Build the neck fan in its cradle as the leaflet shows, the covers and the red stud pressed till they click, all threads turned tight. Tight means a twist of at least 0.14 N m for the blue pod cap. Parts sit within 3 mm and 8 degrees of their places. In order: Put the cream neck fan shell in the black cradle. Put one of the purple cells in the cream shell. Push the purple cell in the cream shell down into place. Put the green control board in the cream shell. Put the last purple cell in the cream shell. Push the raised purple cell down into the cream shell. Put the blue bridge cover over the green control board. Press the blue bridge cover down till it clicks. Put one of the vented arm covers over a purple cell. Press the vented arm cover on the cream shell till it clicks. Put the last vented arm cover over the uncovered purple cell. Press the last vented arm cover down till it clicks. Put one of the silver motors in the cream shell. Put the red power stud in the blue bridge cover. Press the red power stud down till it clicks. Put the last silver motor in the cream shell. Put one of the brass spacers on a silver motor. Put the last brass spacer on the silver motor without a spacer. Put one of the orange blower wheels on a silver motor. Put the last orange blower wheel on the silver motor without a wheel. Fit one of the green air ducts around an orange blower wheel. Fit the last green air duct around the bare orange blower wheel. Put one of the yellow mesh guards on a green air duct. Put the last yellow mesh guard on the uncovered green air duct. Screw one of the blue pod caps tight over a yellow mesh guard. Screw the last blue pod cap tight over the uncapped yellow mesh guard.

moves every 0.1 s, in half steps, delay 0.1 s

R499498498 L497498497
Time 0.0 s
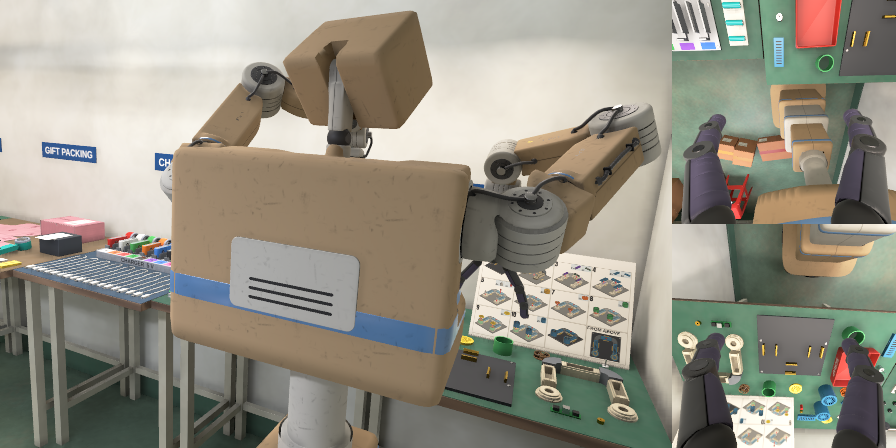C510 R582584479500600500408500539126t500426646i500574647e614494440 L507558526500600500592500461126t500575646i500426647e454480506

R497492497e503506505 L497494497
R496482499e508508509 L497482497e503490503
R498468499e512504510 L498468499e505478504
R499456498e512496510 L498456499e506466502
R497444497e508486509 L497446497e504458499
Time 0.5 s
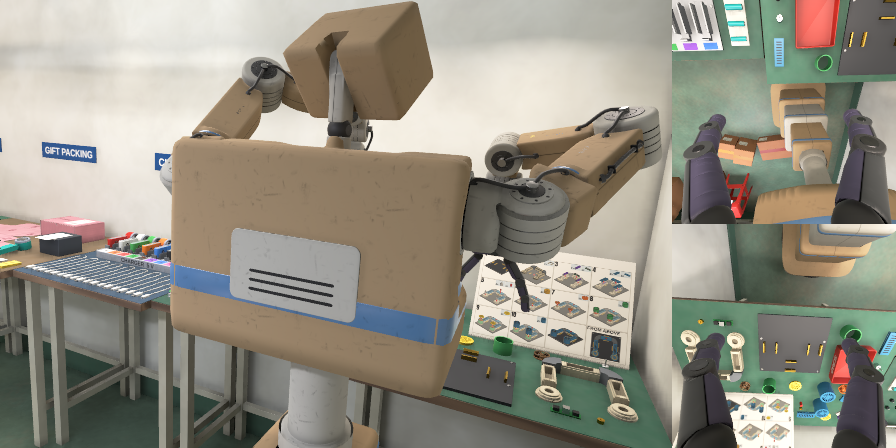C510 R582579479500600500408500539126t500426646i500574647e616495441 L507554526500600500592500461126t500575646i500426647e454477506

R497444497e506480508 L497446497e504458499
R496450499e502476507 L497450497e506460500
R498456499e500472506 L496456499e506462502
R498456499e498466506 L496456499e506462502
R497454497e499460504 L496454499e506462502
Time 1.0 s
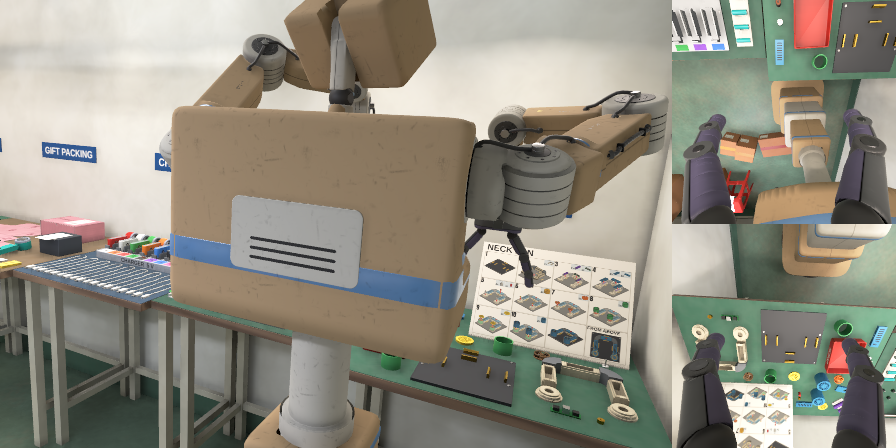C510 R582566479500600500408500539126t500426646i500574647e618489442 L507541526500600500592500461126t500575646i500426647e455466506

R497456497e497460503 L497458497e505464504
R497456497e497460503 L497458497e505464504
R496458499e499460504 L497460497e505466505
R496466499e498464506 L497466497e504468509
R499482498e499480504 L496482499e504484509
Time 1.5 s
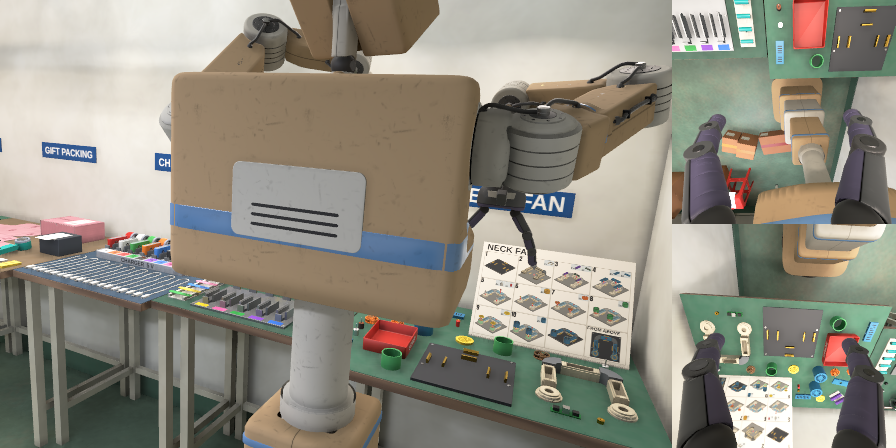C510 R582555479500600500408500539126t500426646i500574647e618478442 L507530526500600500592500461126t500575646i500426647e455455507

hold
hold
hold
hold
R496496499
B502497503
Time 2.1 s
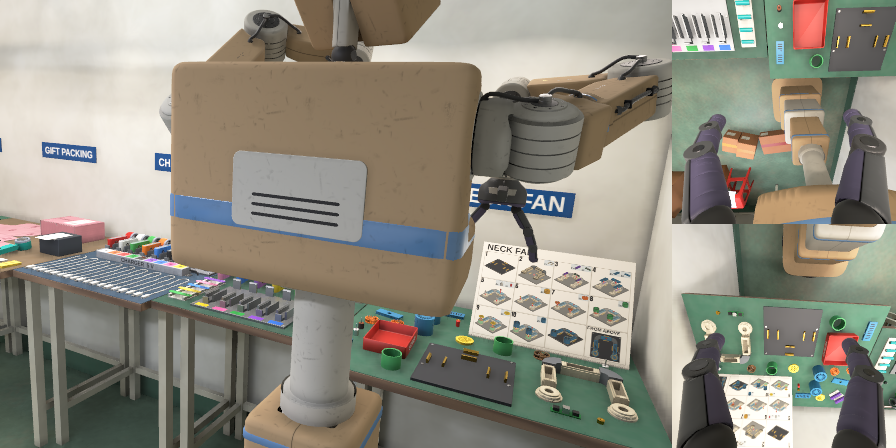C510 R582554479500600500408500539126t500426646i500574647e618475442 L507529526500600500592500461126t500575646i500426647e455453508

B509491510
B518482520
B526474530
B532468537
R503498497 B537464541
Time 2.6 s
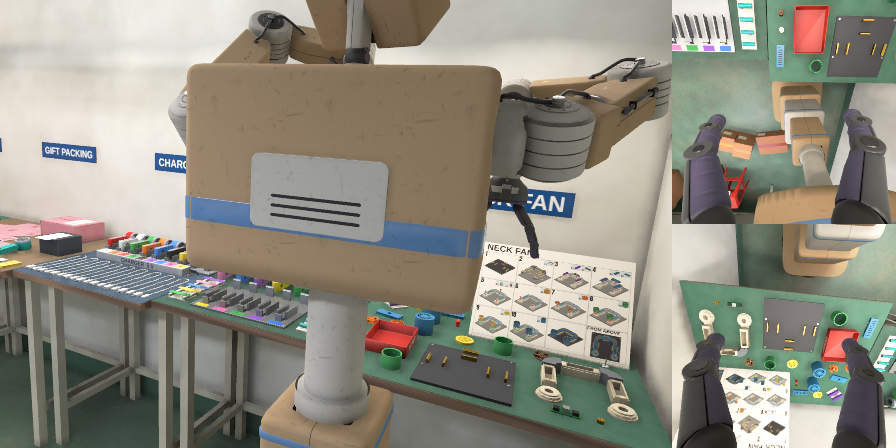C510 R587554487500600500406500534126t500426646i500574647e625475453 L509529530500600500594500466126t500575646i500426647e460453509

B538463541
B537464541
B533468537
B526474529
B518481521
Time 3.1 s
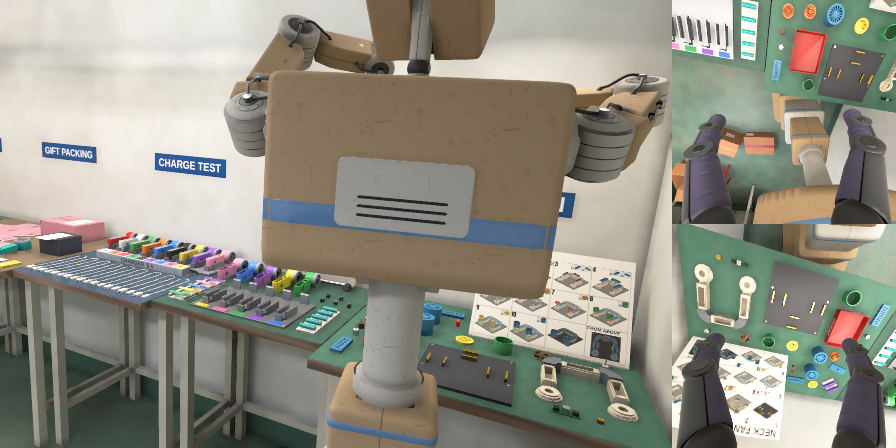C510 R602554512500600500402500519126t500426646i500574647e644475483 L519529542500600500598500481126t500575646i500426647e471453514

B509491511
hold
hold
hold
hold
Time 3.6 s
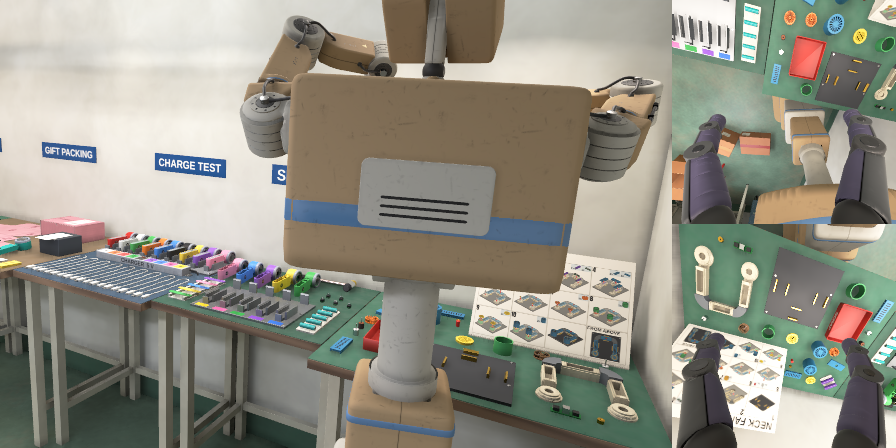C510 R604554518500600500401500515126t500426646i500574647e648475491 L520528545500600500599500485126t500575646i500426647e473452515

hold
L501498498
hold
hold
hold
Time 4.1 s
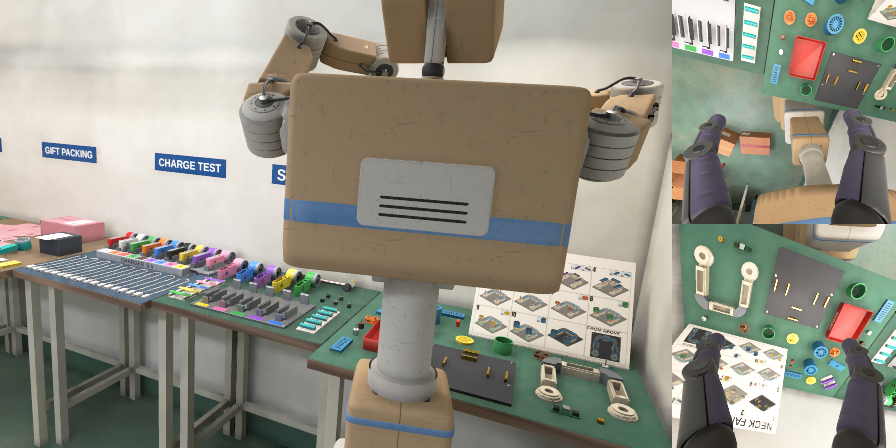C510 R605554518500600500401500515126t500426646i500574647e648475491 L520529546500600500599500485126t500575646i500426647e474453515

hold
R521512500500520500500t500508500i500492500e511498491
R548528501500544500500t500512500i500488500e523496477
R568540503500562500500t500511500i500489500e533502470
R580548502500572500500t500509499i500490499e540520470
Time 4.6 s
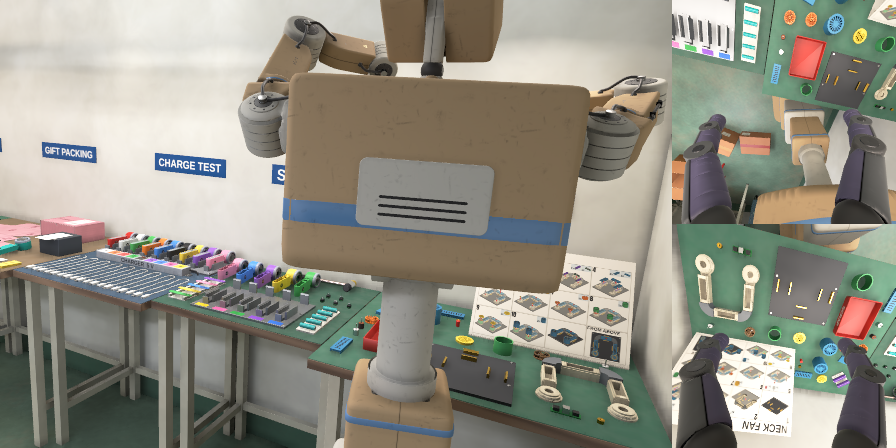C510 R609557518500600500405500530117t500433647i500566647e651474489 L520529545500600500599500485126t500575646i500426647e474453515

R584554503502576501500t500506500i500489500
R584560503502576499500t500505500i500489500
R582564503501576498500t500506500i500488500
R579566501501574498500t500507500i500489500
R574568502501570498500t500507500i500489500
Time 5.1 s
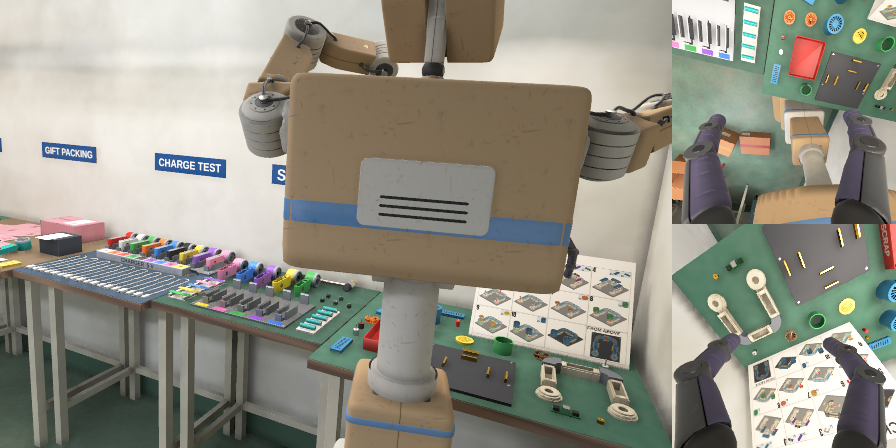C510 R632573520499600500445500584089t500444646i500550647e662484480 L520528545500600500599500485126t500575646i500426647e474453515

R570570503501564498500t500508500i500488500
R565574504502560499500t500508500i500488500e510540493
R562578503502558499500t500508500i500495500
R556584501502554499500t500508500i500495500
R549586502502546499500t500509500i500497500
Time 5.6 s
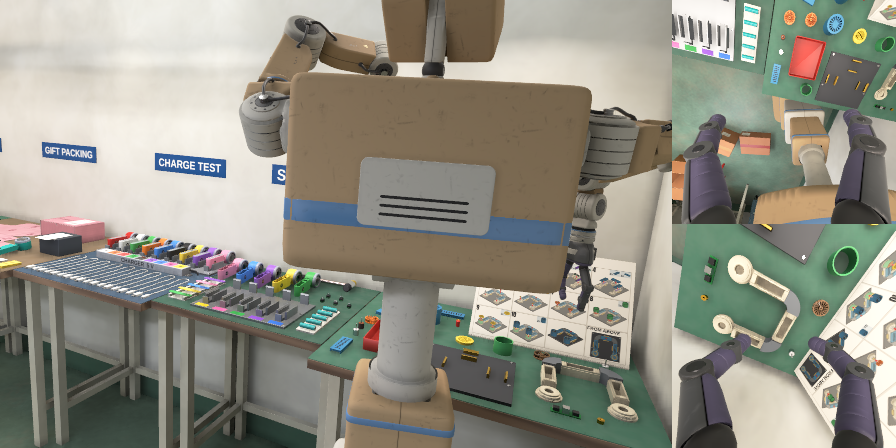C510 R651593521500600499502501600061t500456646i500534647e666496477 L520528545500600500599500485126t500575646i500426647e474453516

R541590503502538499500t500503500i500493499
R533594501502532499500t500515497i500474493
R521592500502524501500t500503500i500498500
R512586501502516501500t500516497i500484495
R504566501t500498501i500513503
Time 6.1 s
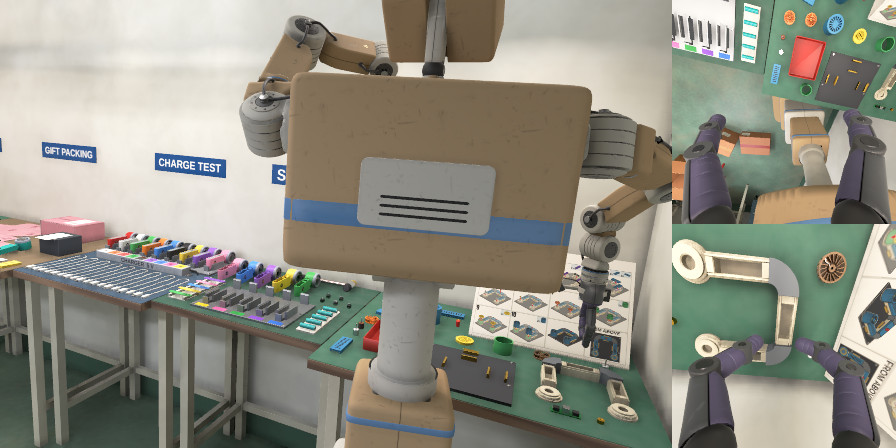C510 R662619521500600499536501593031t500471645i500518644e662512480 L520528545500600500599500485126t500575646i500426647e474453516

R498544499502502499500e476532518
R496520499
hold
hold
R496496499
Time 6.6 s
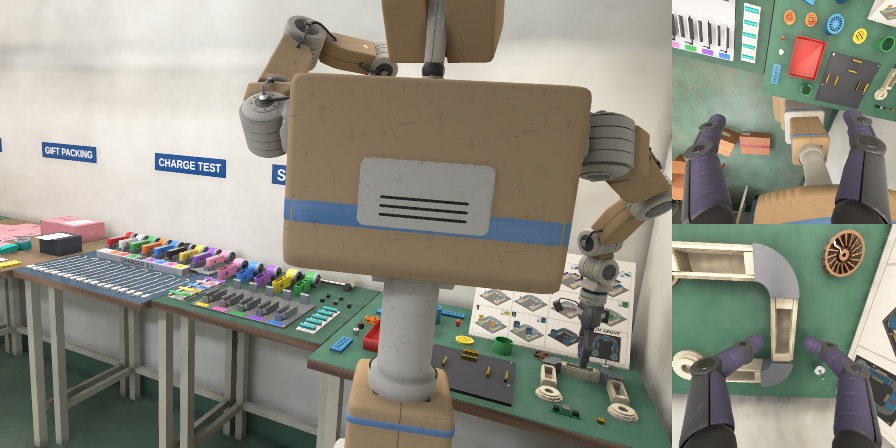C510 R663630521500600500540500592045t500469646i500530647e658519483 L520528545500600500599500485126t500575646i500426647e474453515

hold
Re497514497
Re499526489
Re499532487
Re497530489
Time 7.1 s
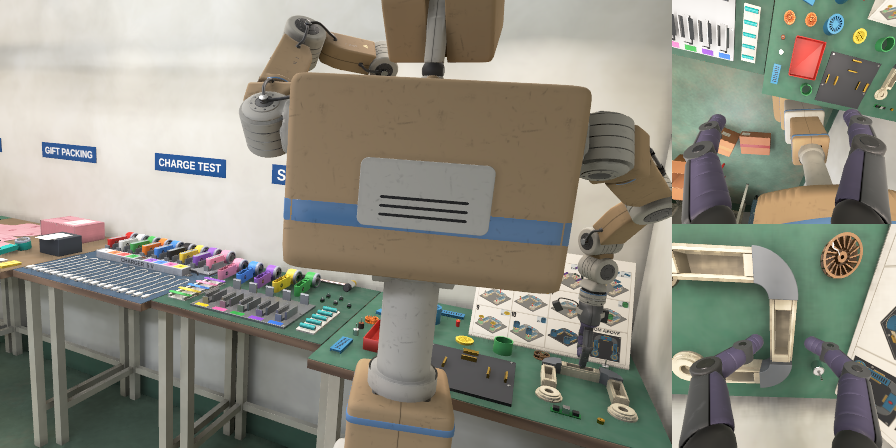C510 R663630522500600500540500592045t500469646i500531647e659521481 L520528545500600500599500485126t500575646i500426647e474453515

Re494530490
Re492530491
Re491528493
Re490530493
Re487530494
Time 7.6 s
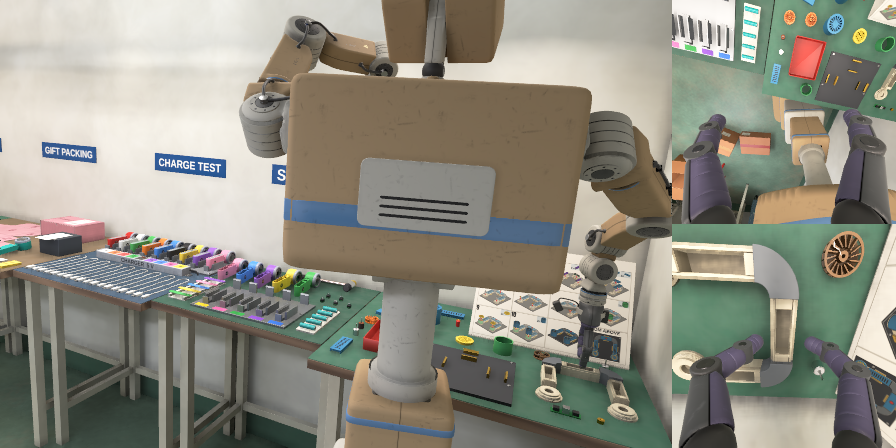C510 R663630522500600500539500592045t500469646i500531647e658529477 L520528545500600500599500485126t500575646i500426647e474453515

Re485530494
Re487528496
Re487526496
Re484526498
Re482526497
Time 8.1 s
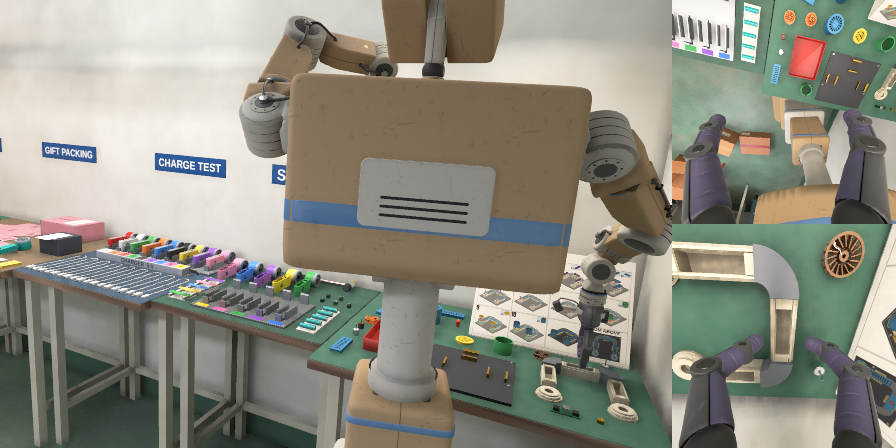C510 R663630522500600500539500592045t500469646i500531647e656536474 L520528545500600500599500485126t500575646i500426647e474453515

Re484524498
Re484524498
Re480526496
Re478526496
Re478526496
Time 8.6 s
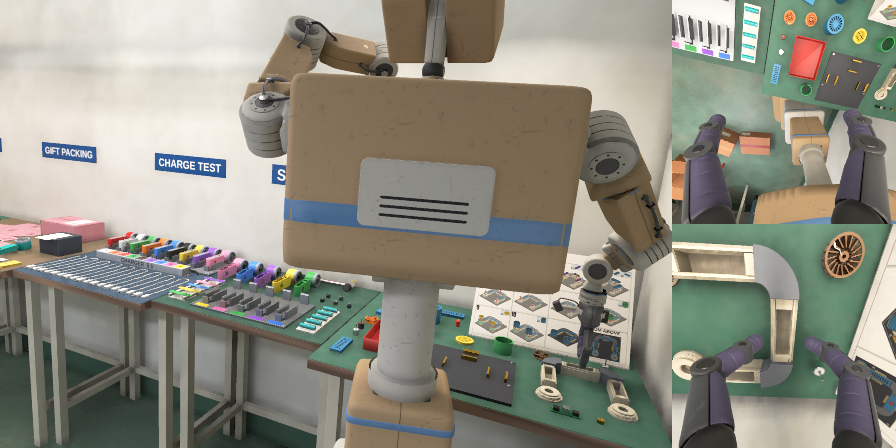C510 R663630522500600500539500592045t500469646i500531647e652543471 L520528545500600500599500485126t500575646i500426647e474453515

Re478526496
Re476526497
hold
hold
hold
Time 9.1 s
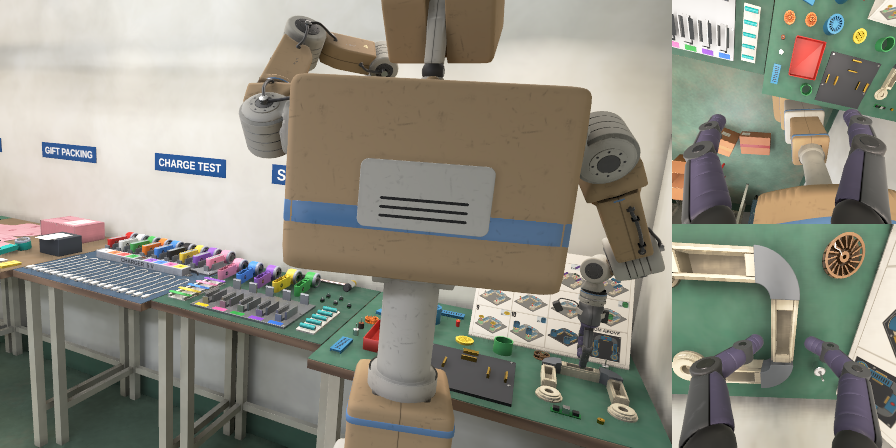C510 R663630522500600500539500592045t500469646i500531647e647549469 L520528545500600500599500485126t500575646i500426647e474453515

R499510498
R497526495
R497530497
R496522499
R496510499
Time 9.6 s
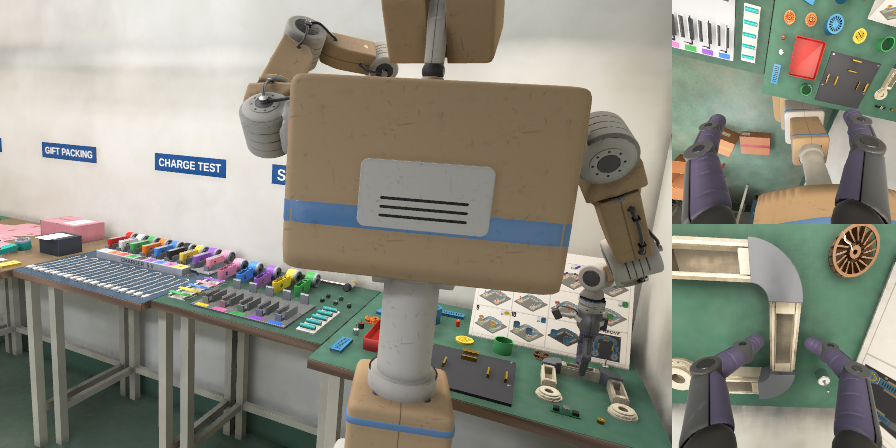C510 R663636521500600500539500592045t500469646i500531647e646550469 L520528545500600500599500485126t500575646i500426647e474453515

hold
hold
Rt500506500i500494500
Rt500512500i500488500
Rt500512500i500488500
Rt500504499i500492498
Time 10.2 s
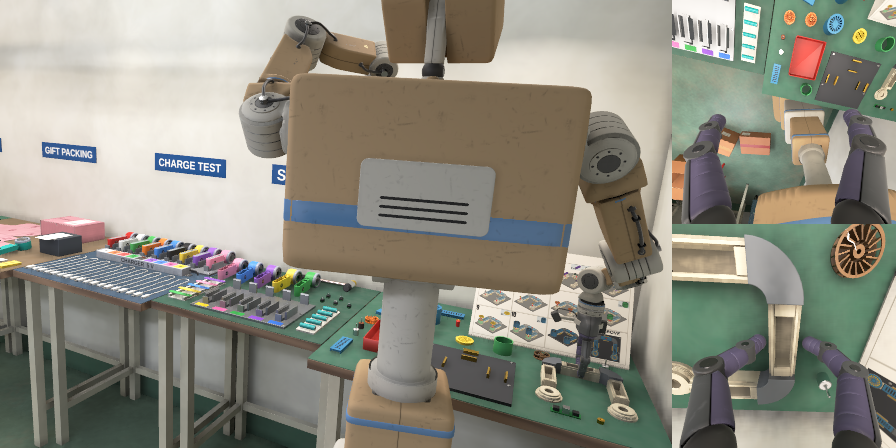C510 R663637522500600500539500592035t500474646i500526647e646550469 L520528545500600500599500485126t500575646i500426647e474453515

Rt500515494i500477490
Rt500528485i500459476
Rt500535480i500452467
hold
Rt500535480i500451467
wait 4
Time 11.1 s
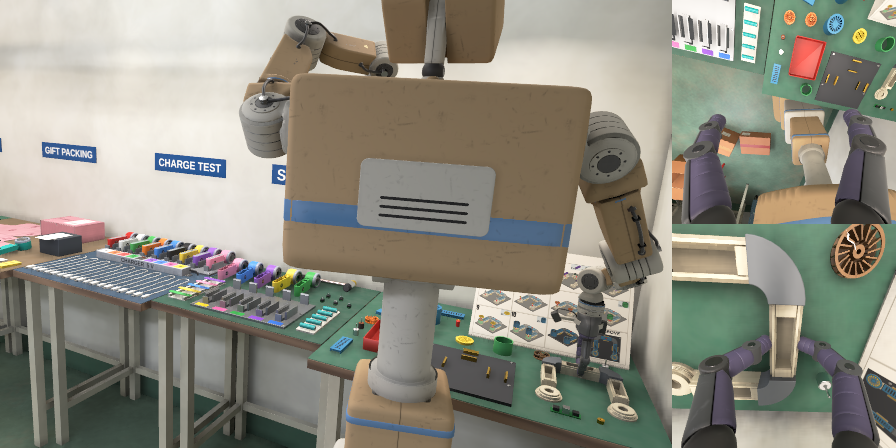C510 R663637522500600500539500592025t500479645i500521646e646550469 L520528545500600500599500485126t500575646i500426647e474453515

R495492495
R495490495
hold
hold
hold
R497482497
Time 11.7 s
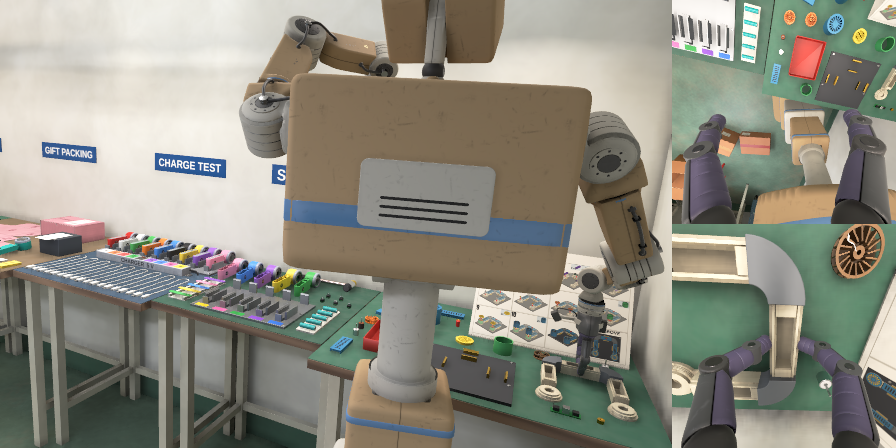C510 R663636521500600501539499592025t500479645i500521646e646551469 L520528545500600500599500485126t500575646i500426647e474453515

R494470498
R486458498
R475450501e489502509
R462458504
R452472509e468512518
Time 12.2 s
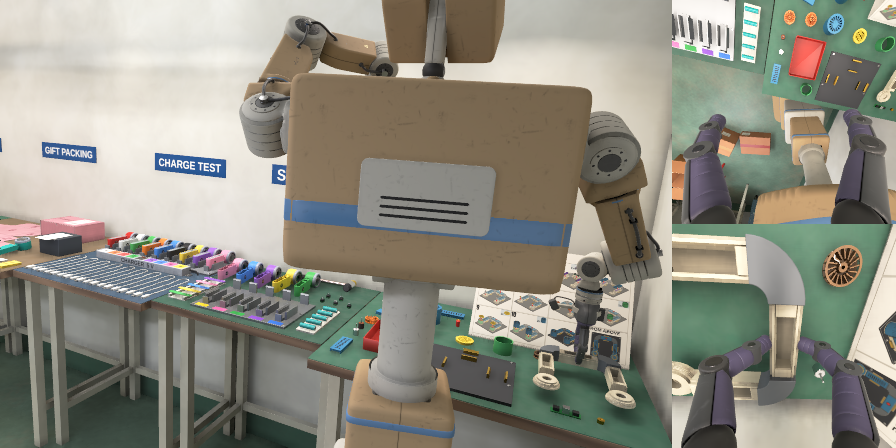C510 R660628522500600501540499592025t500479645i500521646e645551468 L520528545500600500599500485126t500575646i500426647e474453515

R447478510e436532519
R440482508e410542518
R419492506e399540513
R404494510e405532506
R394494514e411528500
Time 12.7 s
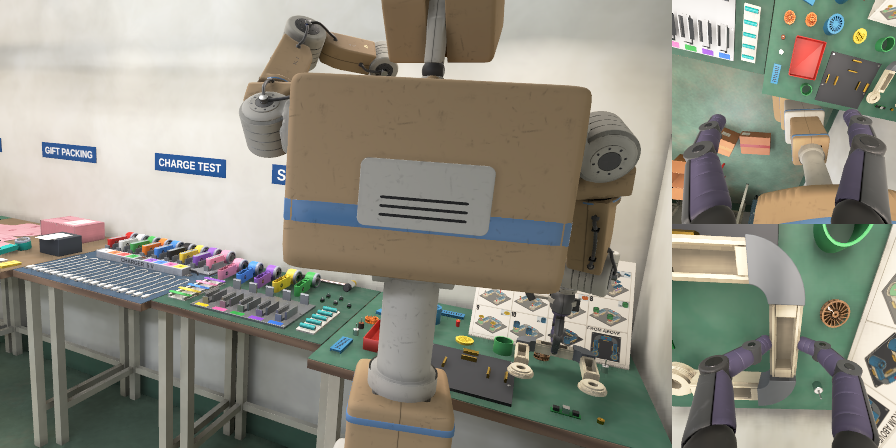C510 R643625525500600501539499592025t500479645i500521646e627560472 L520528545500600500599500485126t500575646i500426647e474453515

R396496514e427520492
R396496514e446512493
R398496517e461504499
R398496517
R398498515
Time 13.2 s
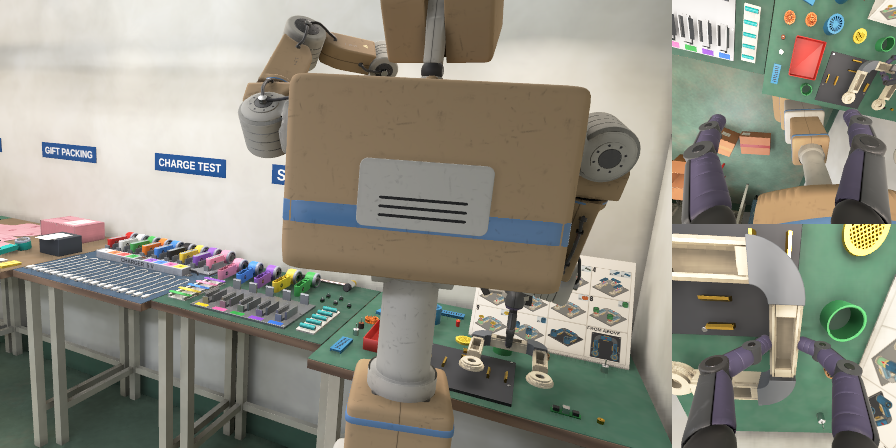C510 R616625530501600500540500592025t500479645i500521646e608565470 L520528545500600500599500485126t500575646i500426647e474453515

R404500514499502502500
R420506513
R448516508
R477522502
R494514498
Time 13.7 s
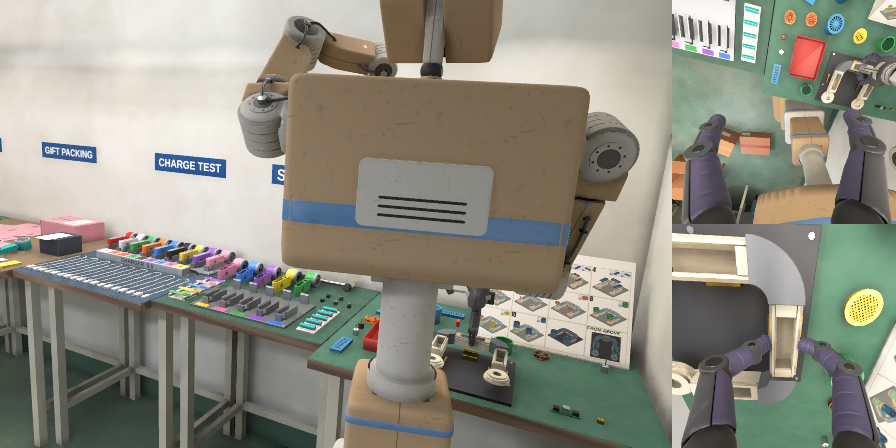C510 R596628534501600500540500591025t500479645i500521646e604564472 L520529545500600500599500485126t500575646i500426647e474453515

hold
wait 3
R499496498
R501496498
R501498498
hold
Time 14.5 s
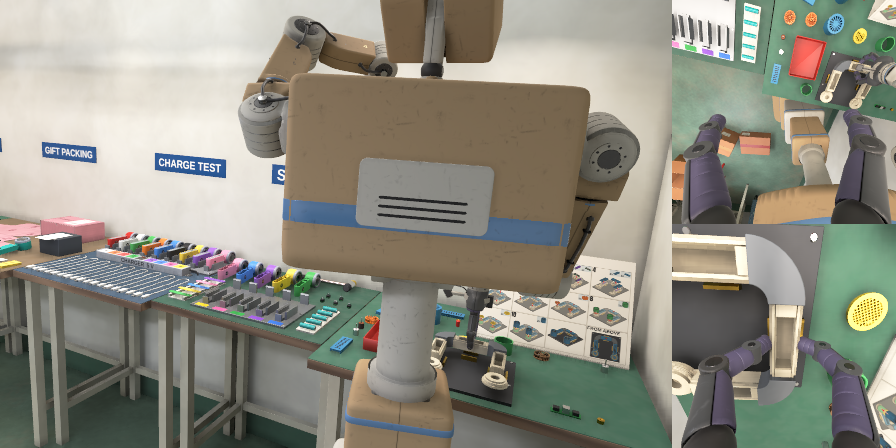C510 R595629534500600500540500592025t500479645i500521646e606564472 L520528545500600500599500485126t500575646i500426647e474453515

hold
R501498498
R501502498
R501508498
R501514498
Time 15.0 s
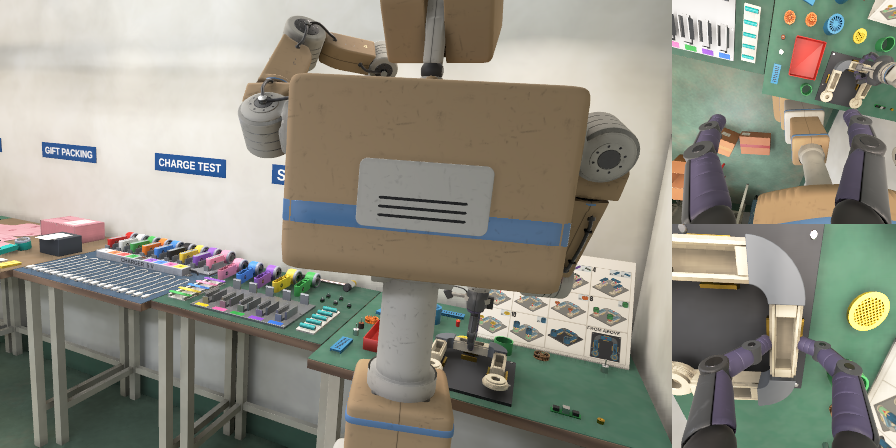C510 R596630534500600500540500591025t500479645i500521646e606564472 L520528545500600500599500485126t500575646i500426647e474453515

R501516498
R501514498
hold
R499498498500498500500
hold
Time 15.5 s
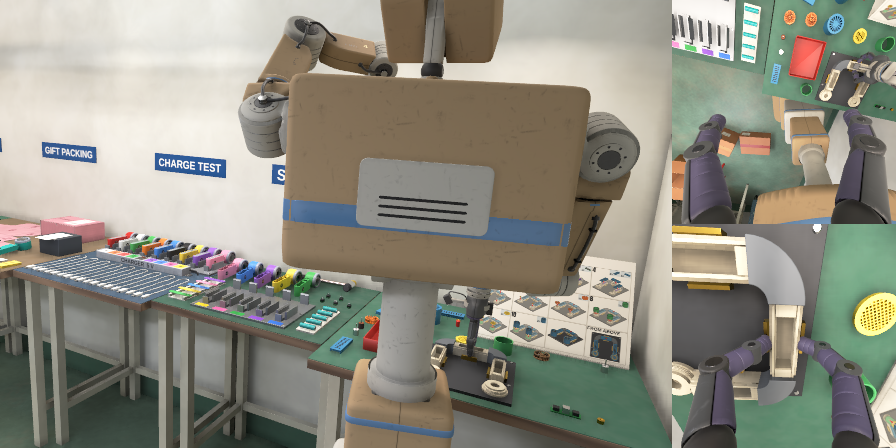C510 R596634534500600500540500592025t500479645i500521646e609563473 L520528545500600500599500485126t500575646i500426647e474453515

hold
R499498498t500527487i500460478
Rt500510497i500485495
Rt500499500i500501500
Rt500497500i500503500
Rt500496499i500505500
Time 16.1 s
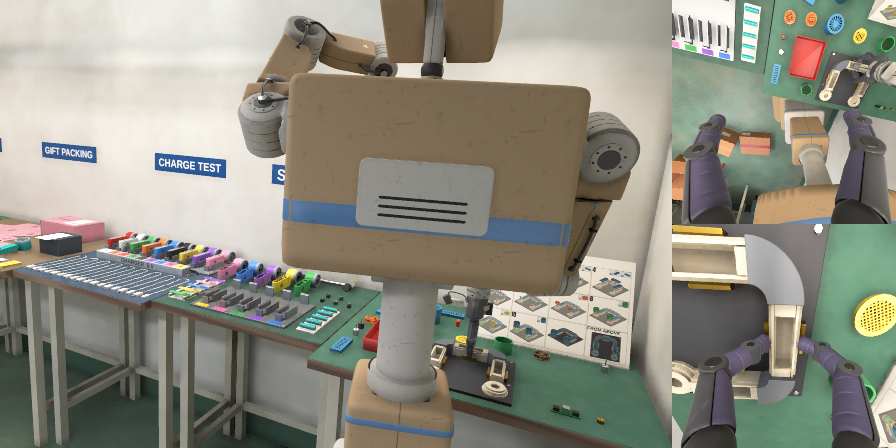C510 R596634534500600500540500592026t500478645i500521646e609563473 L520528545500600500599500485126t500575646i500426647e474453515

Rt500495500i500507501
Rt500494501i500508502
Rt500497501i500509502
R499494498
R499476498i500501500
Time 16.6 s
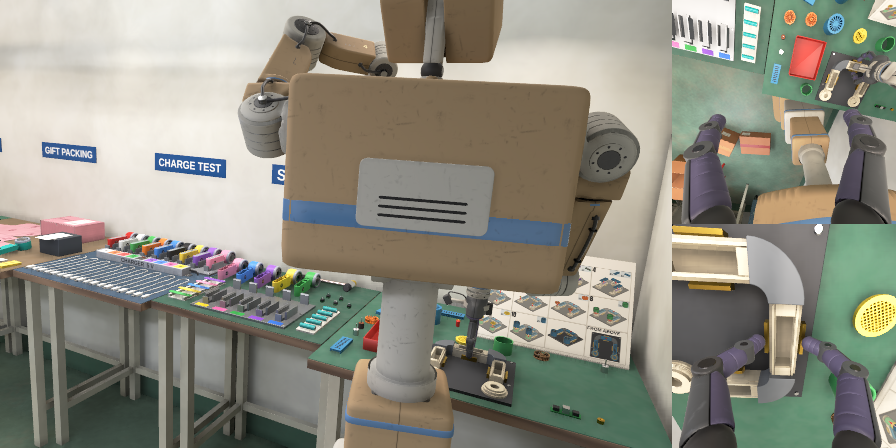C510 R596634534500600500540500592042t500470646i500529647e609563473 L520529545500600500599500485126t500575646i500426647e474453515

R501456496500506500500t500504500i500494499
R513436491500526500500
R530424483500548500500t500504500
R557438466500564500500t500504500i500495500
R582456453499574498500
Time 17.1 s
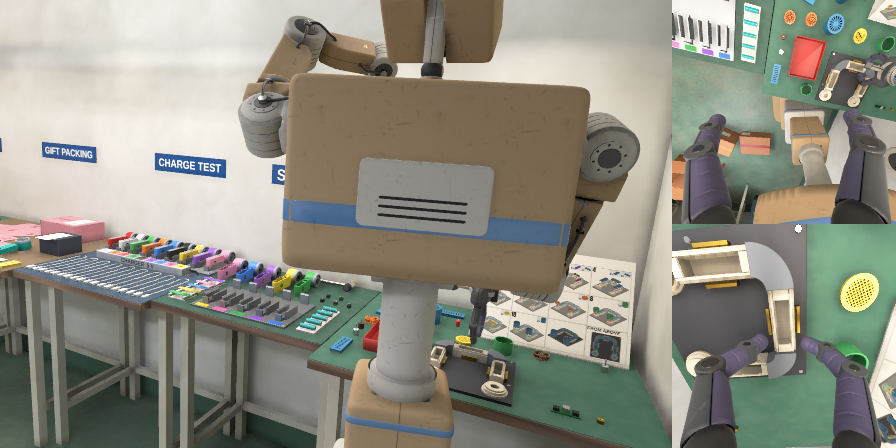C510 R599622533499600501555500583035t500474646i500526646e600565470 L520528545500600500599500485126t500575646i500426647e474453515

R594478446499576498500t500504499i500494499e495510474
R596490446498576499500t500515495i500479492
R601496445498576499500t500505499i500492498
R598498447499576498500t500512496i500483494
R598496449501576498500t500492503i500511504
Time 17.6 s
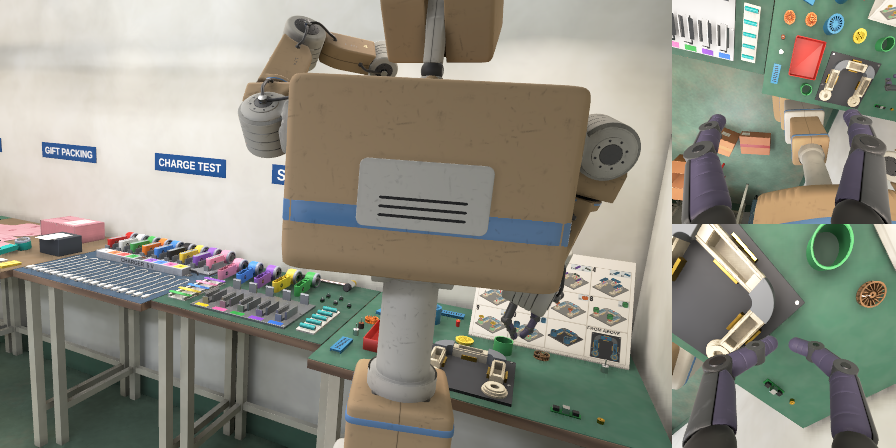C510 R623617519499600500596501529008t500486643i500511642e597568462 L520528545500600500599500485126t500575646i500426647e474453515

R598496447501574498500
R598496447499576498500
R598496447499576498500t500496501i500506502
R596498446501574498500e545500496
R591500449501572498500
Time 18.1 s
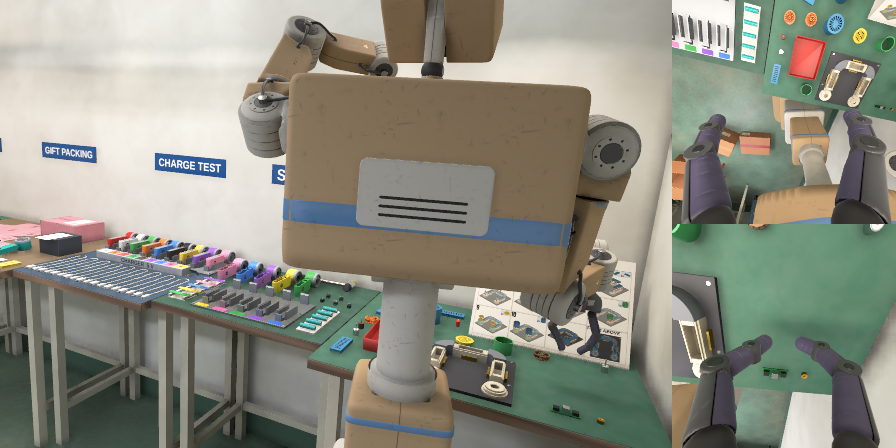C510 R647617507499600500594501467025t500479646i500520646e606570458 L520528545500600500599500485126t500575646i500426647e474453515

R577506457499564498500
R559514467499552498500
R531512480501530498500
R509502492
hold
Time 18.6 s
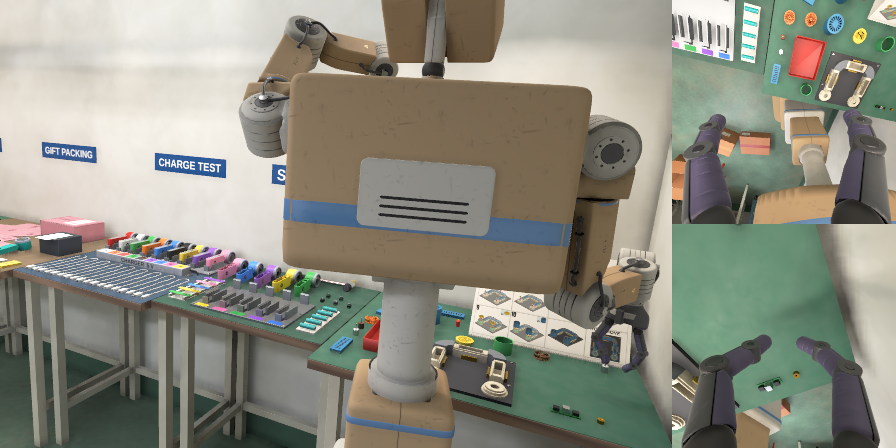C510 R668620495500600500560500420027t500478646i500521647e615569455 L520528545500600500599500485126t500575646i500426647e474453515

hold
hold
hold
hold
R496498499
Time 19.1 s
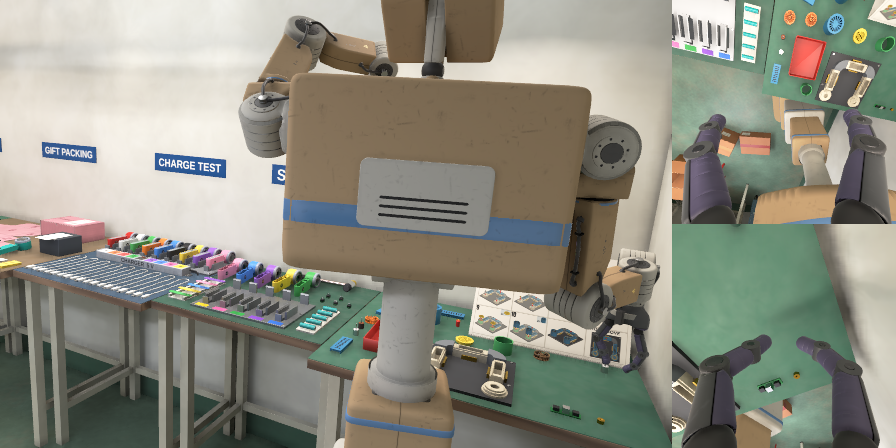C510 R668620495500600500560500420027t500478646i500521647e615569455 L520528545500600500599500485126t500575646i500426647e474453515

hold
hold
hold
B501501503
B502505511
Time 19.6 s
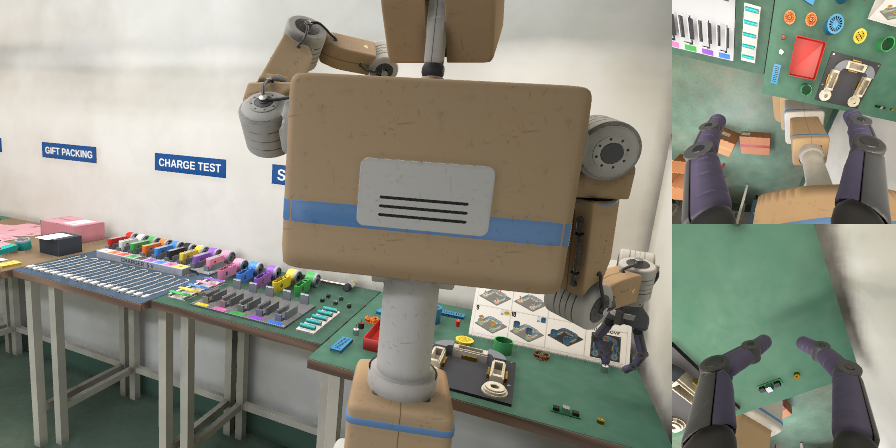C510 R668620496500600500560500420027t500478646i500521647e615569455 L520528545500600500599500485126t500575646i500426647e474453515

B505511523
B507517535
B509521545
B511526555
B512530564
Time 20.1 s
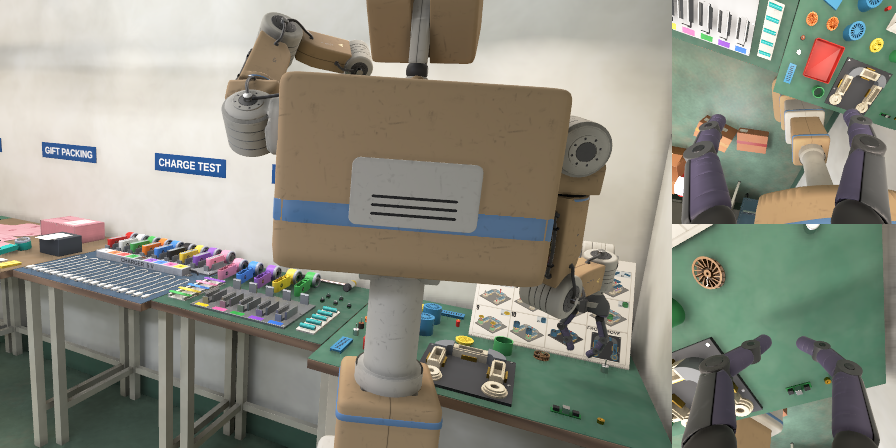C510 R653620516500600500569500428027t500478646i500521647e607569466 L500529548500600500600500496126t500575646i500426647e460453513

B513534572
B514535575
R499496496500500500500 B515538579
B515537578
B514537577
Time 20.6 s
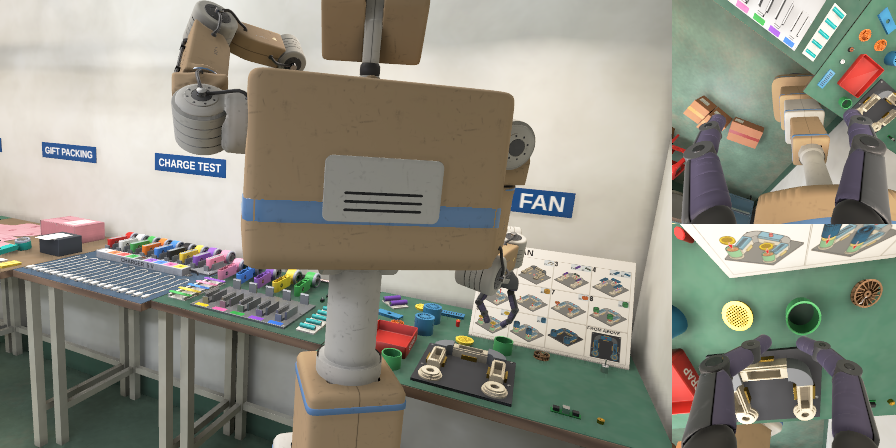C510 R611620554500600500586500449027t500478646i500521647e582569494 L456529544500600500597500524126t500575646i500426647e428453500

B514535575
B513533570
B511529561
B510526553
B509521545
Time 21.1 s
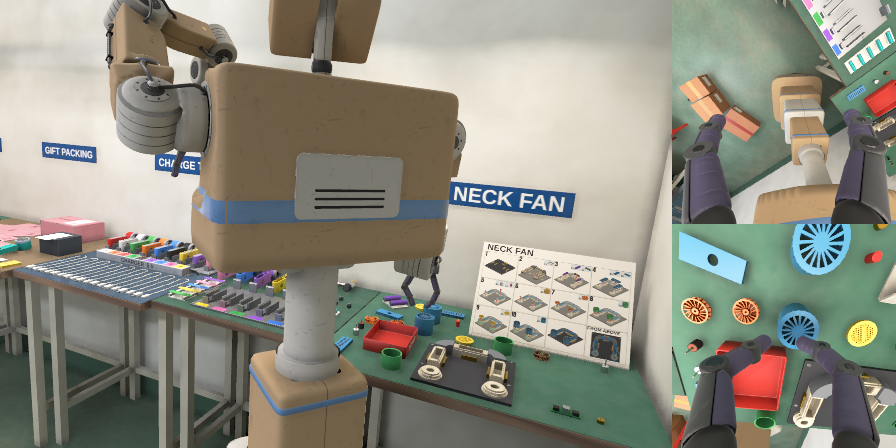C510 R564620578500600500596500473027t500478646i500521647e550569513 L416529529500600500588500547126t500575646i500426647e400453479

B507516534
B504509520
B502504509
B505500502
B512498501
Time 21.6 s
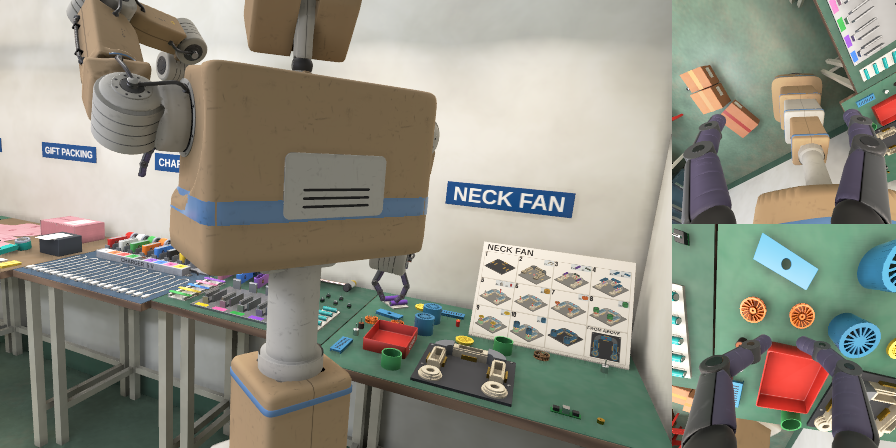C510 R546620584500600500598500481027t500478646i500521647e535569518 L404528521500600500583500555126t500575646i500426647e390453468

B521497502
B529497504
B536497505
B539496505
B540496505
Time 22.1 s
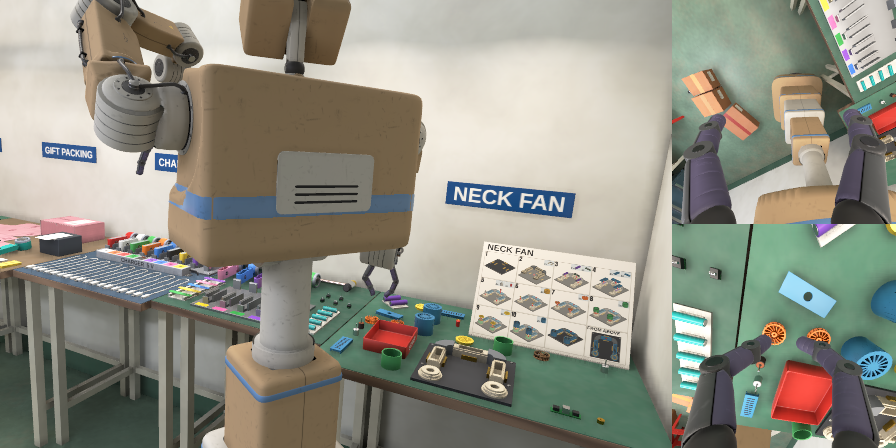C510 R538620598500600500598500483027t500478646i500521647e529569530 L396529533500600500583500556126t500575646i500426647e384453478

B538497505
B536497505
B529497504
B523497504
B514499502
